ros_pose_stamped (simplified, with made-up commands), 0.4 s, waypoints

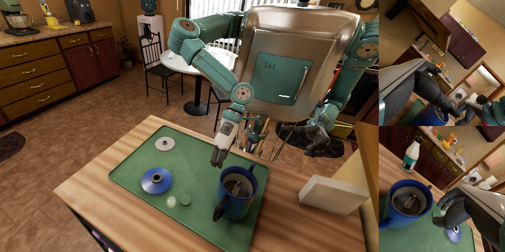R 497 -92 193, 5 2 -100, 98 -18 5, 28, tips 15 26 124, 24 69 126, 7 69 125. L 384 102 286, 57 -82 9, -81 -57 -12, 96, tips 15 12 123, 21 -106 124, 4 -106 125. Camera 900 -31 656, -70 -32 -63, -44 90 3
right_pose: {position: {x: 0.4968, y: -0.0917, z: 0.1933}, orientation: {x: 0.766, y: 0.642, z: 0.026, w: 0.011}}
right_gripper: {position: 0.0280}
right_thumb: {thumb_x: 0.0148, thumb_y: 0.0257, thumb_z: 0.1242}
right_index: {index_x: 0.0238, index_y: 0.0687, index_z: 0.1256}
right_middle: {middle_x: 0.0068, middle_y: 0.0686, middle_z: 0.1252}
left_pose: {position: {x: 0.3838, y: 0.1020, z: 0.2860}, orientation: {x: 0.579, y: -0.349, z: 0.672, w: 0.302}}
left_gripper: {position: 0.0960}
left_thumb: {thumb_x: 0.0151, thumb_y: 0.0119, thumb_z: 0.1231}
left_index: {index_x: 0.0212, index_y: -0.1056, index_z: 0.1243}
left_middle: {middle_x: 0.0041, middle_y: -0.1061, middle_z: 0.1253}

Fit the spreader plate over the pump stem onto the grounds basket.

right_pose: {position: {x: 0.4341, y: -0.2388, z: 0.1388}, orientation: {x: 0.891, y: 0.455, z: 0.013, w: 0.009}}
right_gripper: {position: 0.0282}
right_thumb: {thumb_x: 0.0149, thumb_y: 0.0254, thumb_z: 0.1242}
right_index: {index_x: 0.0238, index_y: 0.0679, index_z: 0.1249}
right_middle: {middle_x: 0.0068, middle_y: 0.0687, middle_z: 0.1252}
left_pose: {position: {x: 0.3838, y: 0.1019, z: 0.2861}, orientation: {x: 0.579, y: -0.349, z: 0.672, w: 0.301}}
